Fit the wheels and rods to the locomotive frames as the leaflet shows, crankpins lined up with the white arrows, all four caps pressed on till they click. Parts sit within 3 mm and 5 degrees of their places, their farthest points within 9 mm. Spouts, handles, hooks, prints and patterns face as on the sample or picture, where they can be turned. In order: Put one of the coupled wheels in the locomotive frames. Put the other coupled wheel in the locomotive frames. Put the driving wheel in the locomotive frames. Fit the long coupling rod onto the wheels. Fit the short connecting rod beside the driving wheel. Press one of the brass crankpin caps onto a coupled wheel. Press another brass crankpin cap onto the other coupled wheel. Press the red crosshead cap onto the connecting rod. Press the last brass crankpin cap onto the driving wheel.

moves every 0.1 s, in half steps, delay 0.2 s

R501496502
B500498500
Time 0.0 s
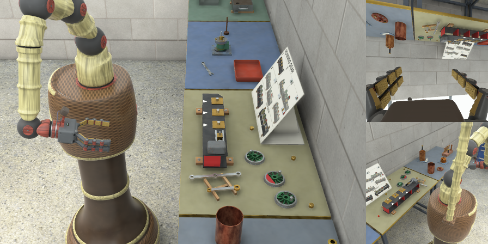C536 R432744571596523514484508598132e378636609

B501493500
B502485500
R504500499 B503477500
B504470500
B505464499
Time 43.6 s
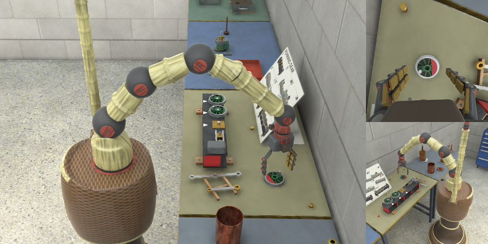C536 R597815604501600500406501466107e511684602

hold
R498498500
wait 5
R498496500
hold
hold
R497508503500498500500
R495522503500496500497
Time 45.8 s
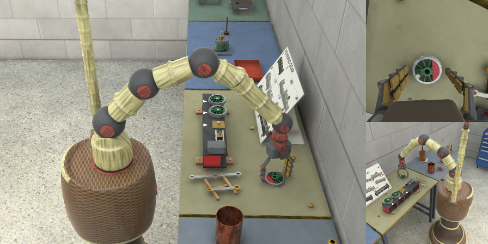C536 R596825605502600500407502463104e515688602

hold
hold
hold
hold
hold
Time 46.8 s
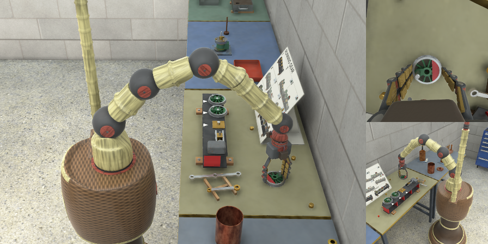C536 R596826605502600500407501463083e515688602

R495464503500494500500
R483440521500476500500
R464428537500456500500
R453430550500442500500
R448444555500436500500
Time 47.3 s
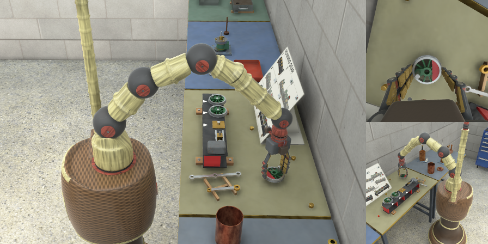C536 R593817609502600500414502449083e509681604

R449458558500434502500
R449462558500432502500
R451464558500432500500
R448464555502432500500
R448464555501432502500
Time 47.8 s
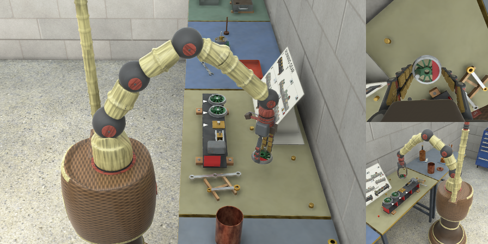C536 R582807622502600500451501413083e500673610

R448464555500434502500
R450466556500434500500
R447466557502434500500
R448464555502432500500
R448464555500432502500
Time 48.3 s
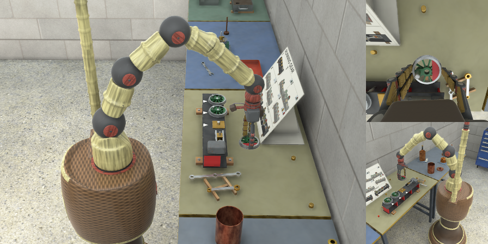C536 R568798639502600501515500401083e487663616

R450466556500434502500
R450466556501434502500
R450466556502434500500
R450464556502432500500
R448466555500432500500
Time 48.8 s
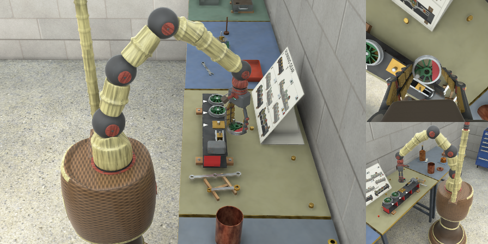C536 R557792653501600501564500423083e479659620

R448470553500434500500
R448480553502436500500
R452488552501438502500
R459506544501446502500
R467524533502456500500
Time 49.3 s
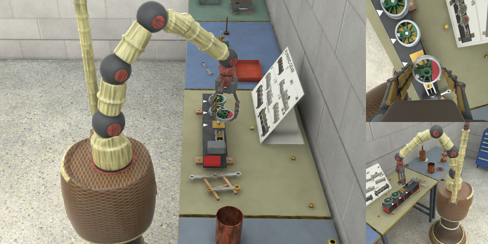C536 R543786669501600501597500477083e469655625

R479538518502474500500
R490536506
R499526498
R499514496
R499506498
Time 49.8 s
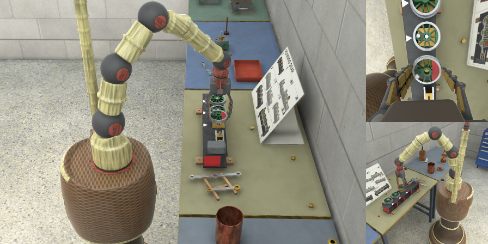C536 R539794674500600502600500497083e471658629

R497502497
hold
R499496498
hold
hold
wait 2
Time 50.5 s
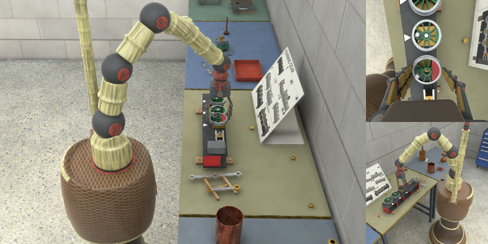C536 R539796674500600502600500497083e472658630

R500498498
R502500499498498500500
R502502499
R500500498
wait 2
R499494498
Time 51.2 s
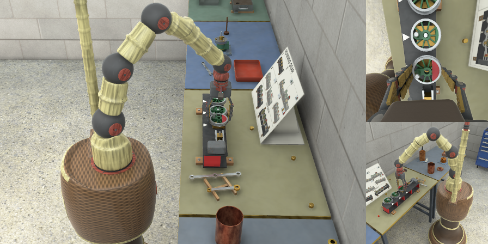C536 R539798674500600501600500498083e473659630

hold
hold
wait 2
R499496498502502499500
R499498498
R499500498
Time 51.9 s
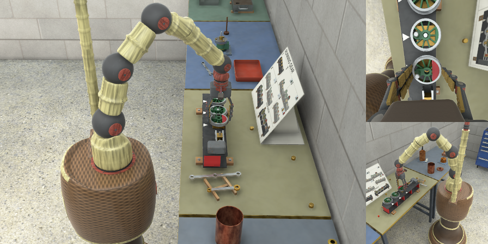C536 R539798674500600501600500497083e473659630

R499502498
hold
R499498498
R499496498
hold
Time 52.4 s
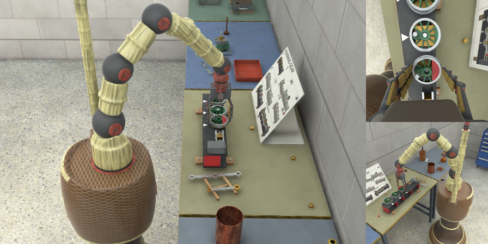C536 R539799674501600502600500497083e474660631

R497496497
R497498497
R498498500
hold
R500496498
R500496498
R499500498
R499502498
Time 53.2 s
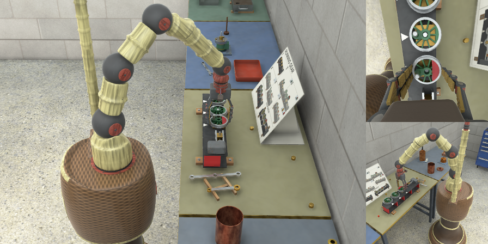C536 R539800674500600501600500497083e474660631

R499506498
R499506498
R499504498
R499502498
R499500498
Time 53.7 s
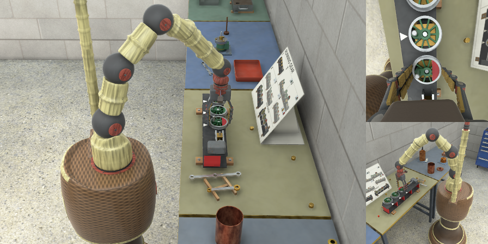C536 R539802674500600502600500497083e475661632

hold
Re514500512
hold
hold
hold
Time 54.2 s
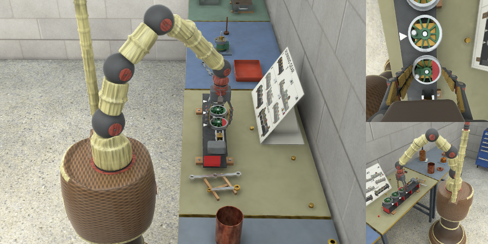C536 R539803674500600502600500497083e476661632

R499494498
hold
hold
hold
R499496498500500500510
R499496498500500500509
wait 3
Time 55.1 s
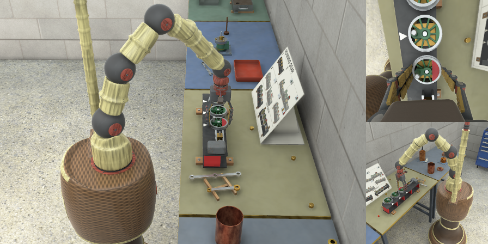C536 R539803674500600502600500497083e476661632

hold
hold
R499486498
R498470500
R498450500
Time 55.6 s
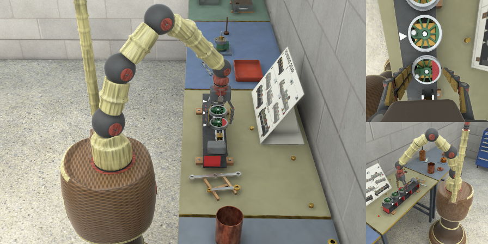C536 R539802674500600501600500497092e475660632

R499438498500500500497
R496440489500506500500
R493450476500512500489
R485466449500528500500
R480472419500546500480
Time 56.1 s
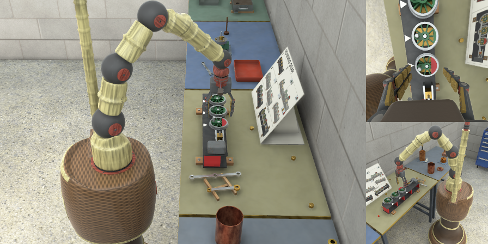C536 R539789672501600502600499493092e469655627

R475478399500558500500
R473480391500562502479
R471486390500564502500
R473488391498566501486
R472488393498566500500
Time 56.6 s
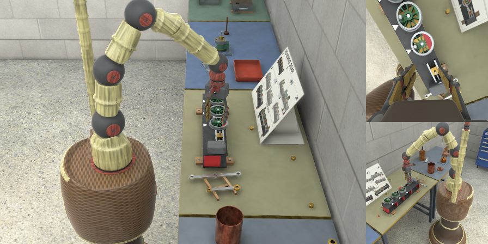C536 R533785649501600502585501448062e459649614

R473486391498564500484
R471490390498564501500
R471498388498564501487
R474518395498562501500
R476540404498556500492
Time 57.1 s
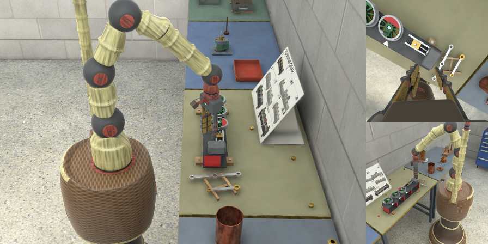C536 R525783622501600502543501410040e448645604

R481568425498544501500
R486588447498530500500
R491596471498516500500
R495588488498506500500
R497570497
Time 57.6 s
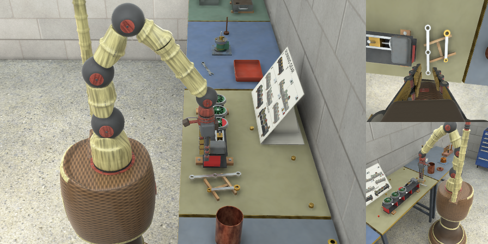C536 R521798605502600502511501401032e453647601

R498552500
R498532500
R498518500
R496510499
R498506500
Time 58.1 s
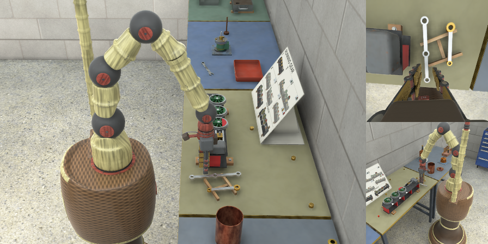C536 R521813605501600501510501400032e467654601

R498504500
hold
hold
hold
hold
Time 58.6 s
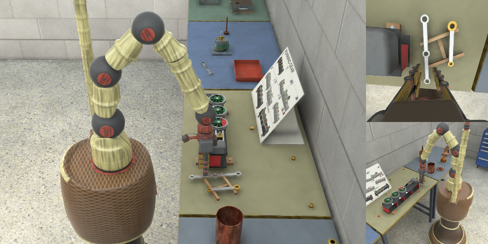C536 R521815605501600501510500400032e468655601

R500506498500502500497
R502516500500502500496
R502528500
R502534500
R498528500
R498516500
R496506499
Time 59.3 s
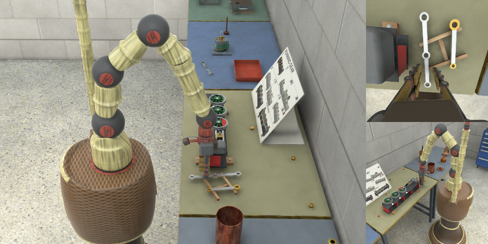C536 R522820605501600500509500400031e474658602

hold
hold
R500496498500500500472
hold
hold
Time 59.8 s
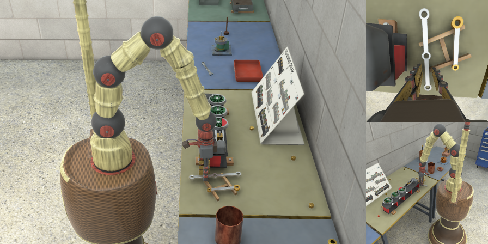C536 R522823605501600500509500400028e476660602

hold
hold
hold
hold
hold
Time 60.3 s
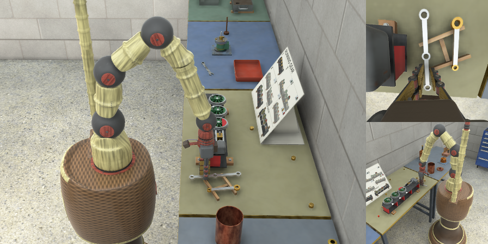C536 R522823605501600500509500400012e476660602

hold
hold
hold
hold
R498482500
R499464498
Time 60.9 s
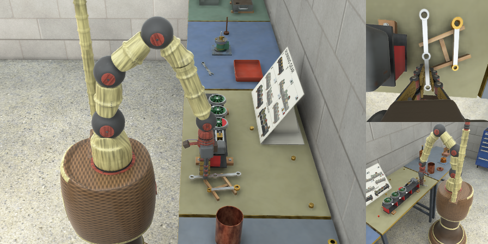C536 R522823605501600500509500400012e476660602

R500432498
R499406498
R500388502
R501386506500496500500
R505388522500488500500
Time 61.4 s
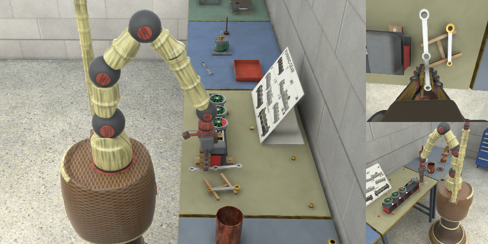C536 R522805605501600501509500400012e460651601

R509396539500480500500
R511416566500468500500
R512440589500456500500
R512466604500448500500
R515484610502444500500
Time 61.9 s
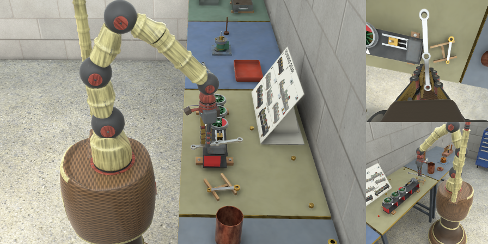C536 R524783618501600500531499405012e446645603

R514498612504444501500
R514500612504444499500
R512502612502444499500
R512500612502442499500
R512500612502442500500
